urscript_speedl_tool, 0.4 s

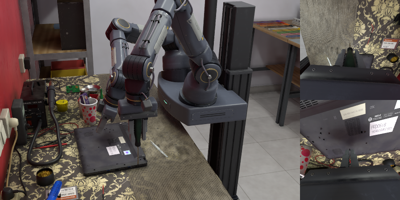R -194 679 1235, -42 91 -4, 15 3 -99, 4. L -33 553 962, 0 100 0, -97 0 -24, 26. Base. Camera 747, 0 41 91, 100 -1 0

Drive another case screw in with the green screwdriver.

speedl(in_tool([0.018, -0.001, 0.004, 0.12, -1.18, 0.20]), a=5) # right
rq_move(241) # right
speedl(in_tool([0.000, 0.000, 0.000, 0.00, 0.00, 0.00]), a=5) # left
rq_move(255) # left
set_base([0.000, 0.000, 0.000])
